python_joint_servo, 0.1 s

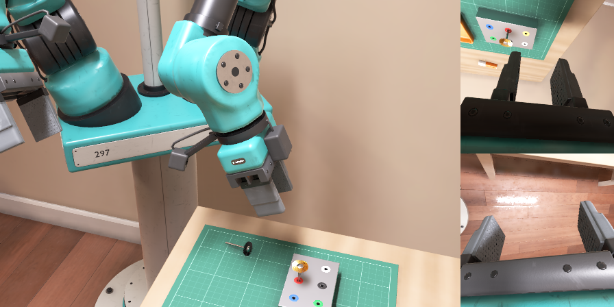R joints -5 8 127 -24 16 132, 535 -273 222, 52 24 -82, 82 -41 40, 94. L joints -30 44 106 -55 54 124, 629 21 118, 25 33 -91, -80 60 0, 40. Camera 1145 -225 561, -79 28 -55, 34 94 0
right.servo_j([-0.094, 0.133, 2.225, -0.416, 0.271, 2.305])
right.gripper.move(0.094)
left.servo_j([-0.528, 0.766, 1.842, -0.962, 0.940, 2.163])
left.gripper.move(0.040)

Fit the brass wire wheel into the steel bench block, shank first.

finish()
